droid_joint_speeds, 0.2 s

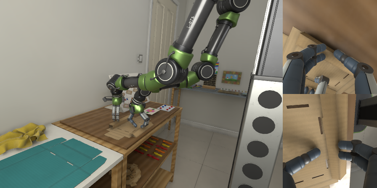R joints -40 11 66 -18 -58 -135, 426 59 801, -26 -1 -97, -97 -3 26, 32, tips 0 -26 130, 12 23 131, -12 23 130. L joints -8 14 66 36 -58 116, 570 96 834, 0 0 -100, 53 -85 0, 16, tips 0 17 145, 12 -16 146, -12 -16 147. Torso joints 764. Base. Camera -34 796 1195, 52 -83 -22, -84 -54 6

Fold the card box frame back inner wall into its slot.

[0.00, 0.00, 0.00, 0.00, 0.00, 0.00, 0.62, 0.000, 0.000, 0.000, 0.000, 0.000, 0.000, 0.000, 0.005, 0.001, 0.00, 0.00, 0.00, 0.00, 0.00, 0.00, 0.83, 0.000, 0.000, 0.000, 0.000, 0.000, 0.000, 0.000, 0.000, 0.000, 0.000, 0.000, 0.000, 0.00]
